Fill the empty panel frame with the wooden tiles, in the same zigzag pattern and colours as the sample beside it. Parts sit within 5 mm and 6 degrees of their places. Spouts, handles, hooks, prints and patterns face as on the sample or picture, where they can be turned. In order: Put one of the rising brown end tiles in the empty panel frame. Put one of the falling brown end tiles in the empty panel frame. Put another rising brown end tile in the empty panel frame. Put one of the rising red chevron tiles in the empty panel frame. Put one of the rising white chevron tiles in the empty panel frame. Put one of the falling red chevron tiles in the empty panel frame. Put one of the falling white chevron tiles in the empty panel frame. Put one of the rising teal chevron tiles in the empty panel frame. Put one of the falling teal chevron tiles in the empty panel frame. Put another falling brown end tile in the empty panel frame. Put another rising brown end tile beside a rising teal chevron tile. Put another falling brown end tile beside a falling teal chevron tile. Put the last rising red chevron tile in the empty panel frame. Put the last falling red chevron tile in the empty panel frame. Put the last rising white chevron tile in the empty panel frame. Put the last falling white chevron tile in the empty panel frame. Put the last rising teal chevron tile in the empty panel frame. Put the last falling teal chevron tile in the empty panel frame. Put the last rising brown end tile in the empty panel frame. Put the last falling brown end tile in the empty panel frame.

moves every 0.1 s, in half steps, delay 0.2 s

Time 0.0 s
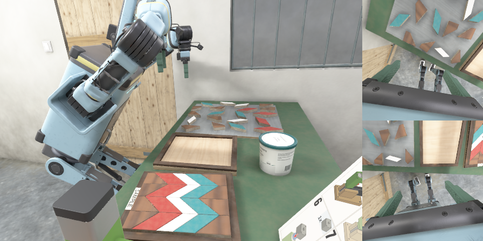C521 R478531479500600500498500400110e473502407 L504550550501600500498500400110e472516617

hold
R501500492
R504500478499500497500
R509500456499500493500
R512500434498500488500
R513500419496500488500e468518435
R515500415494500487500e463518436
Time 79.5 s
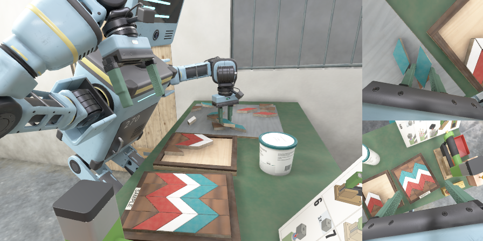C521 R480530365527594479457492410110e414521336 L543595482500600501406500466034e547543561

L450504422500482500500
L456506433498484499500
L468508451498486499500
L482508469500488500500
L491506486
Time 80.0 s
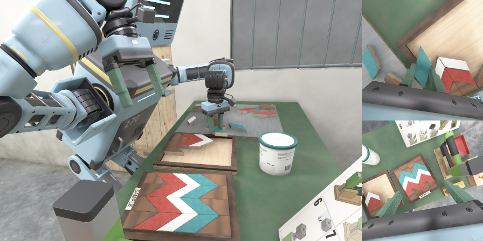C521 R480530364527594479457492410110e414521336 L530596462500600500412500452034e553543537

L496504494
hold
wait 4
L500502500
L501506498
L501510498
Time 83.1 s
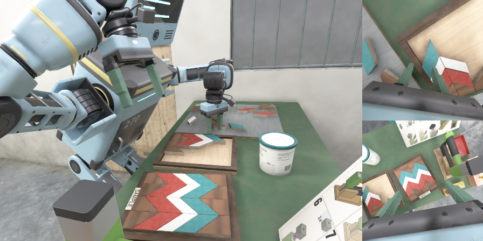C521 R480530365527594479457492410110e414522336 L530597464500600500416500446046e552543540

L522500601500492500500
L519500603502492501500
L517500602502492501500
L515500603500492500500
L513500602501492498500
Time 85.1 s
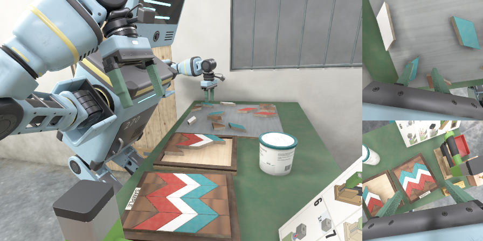C521 R480530365527594479457492410110e414522336 L537596576500600500436499423046e470551613

L496516520502498501500
L500510506
hold
hold
hold
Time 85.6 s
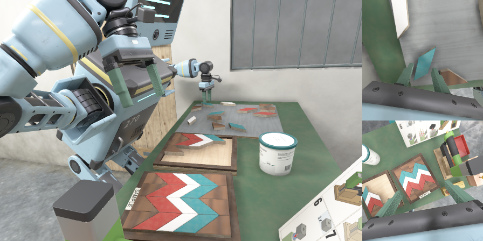C521 R480530365527594479457492410110e414521336 L535601586500600500439500420046e463551613

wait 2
L501510496
L500518494
L500518496
L501512498
L500508500
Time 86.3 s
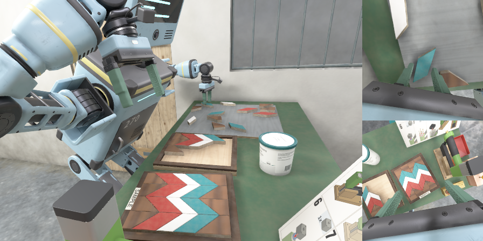C521 R480530365527594479457492410110e414521336 L535603585500600500440500420046e463551613

hold
hold
L500500500500498500486
hold
hold
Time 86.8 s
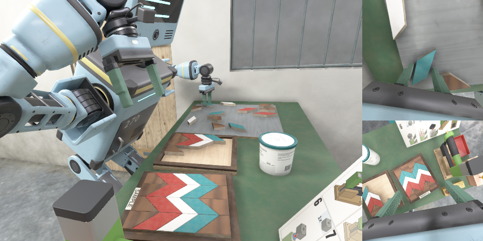C521 R480530365527594479457492410110e414521336 L535604585500600500439500420046e463551613

hold
L500498500
L500490500500500500497
L500480500500500500497
L501470496500498500497e502504501
L503464488500494500500e508504501
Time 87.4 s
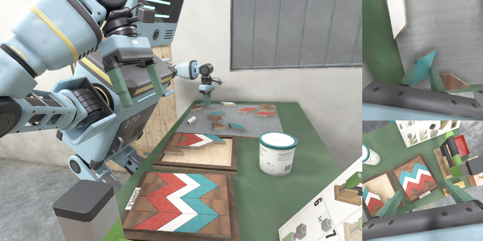C521 R480530365527594479457492410110e414521336 L535604585500600500440500420034e463551613

L506468470500486500500e521500502
L510478448500480500500e538496502
L515488424500478500500e558492500
L516494405500478500500e574492497
L513498398499478502500e585494493
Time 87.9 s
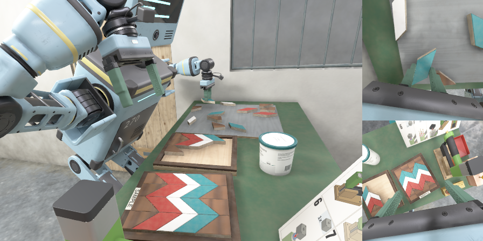C521 R480530365527594479457492410110e414521336 L536596579500600500448500415034e468551613

L514498396498478499500e589492488
L509502396498478499500e594494482
L507502397500476500500
L507500397500476500500
L504500398498478499500
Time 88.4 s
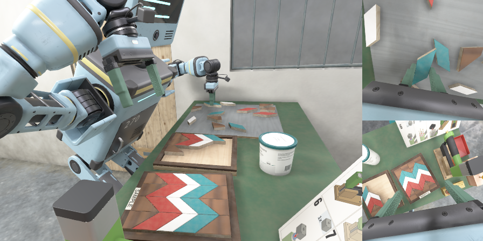C521 R480530365527594479457492410110e414522336 L540595552500600500466500406034e491549611

L500500397498478499500
L498500398497476501500
L499500396499476502500
L496500397500476500500
L492500397500478500500e585488418
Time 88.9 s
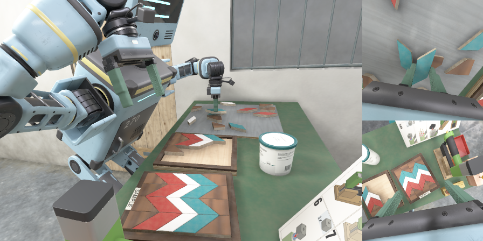C521 R480530365527594479457492410110e414522336 L540595524500600500487500401034e518546598

L488500400498478499500e574486413
L488500400498476499500e567490402
L486500400500476500500e562496400
L483500398500478500500e553492394
L481500397498478499500e543492392
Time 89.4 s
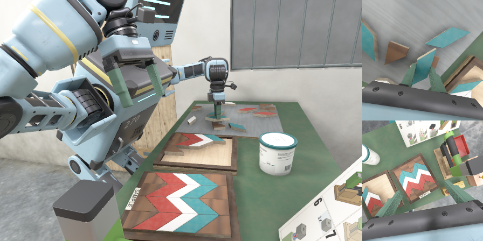C521 R480530365527594479457492410110e414522336 L538595497500600500509500400034e541544574

L478500399498478499500e534494389
L477500400500478500500e526496392
L474500399500476500500e519494393
L473502401498476499500e509496392
L472502409498478499500e502498404
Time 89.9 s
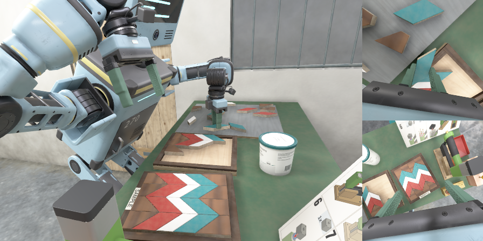C521 R480530365527594479457492410110e414521336 L533595469500600501529501404034e552542544

L474506420497478501500e497502417
L480508442499482502500e495502438
L487510462500486500500
L495506481
L499502493498498499500
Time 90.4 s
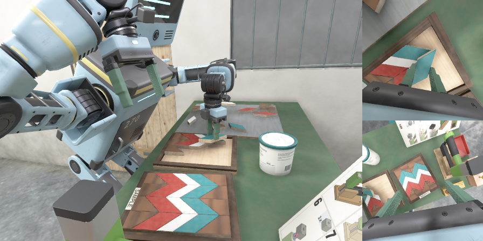C521 R480530365527594479457492410110e414522336 L526596448500600500547500412034e552542519

L500502500
hold
hold
hold
hold
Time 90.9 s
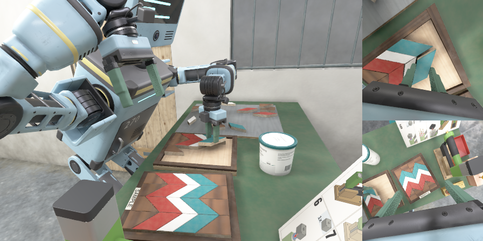C521 R480530365527594479457492410110e414522336 L525597444500600500551500414034e552542517

L502500501500498500500
L501504503
L501508503500498500500
L499510502
L500510500
L499510502
L499508504
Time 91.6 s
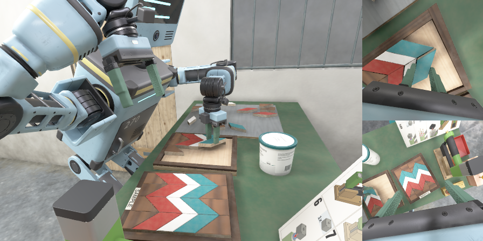C521 R480530365527594479457492410110e414522336 L525599445500600500552500415034e552543517

L499510504
L500510500
hold
hold
L500500500500500500507
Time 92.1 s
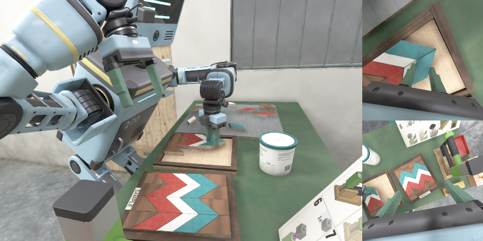C521 R480530365527594479457492410110e414522336 L525601445500600500552500415034e552545518

hold
hold
L499494502
L501486503500502500524
L508480512500506500500
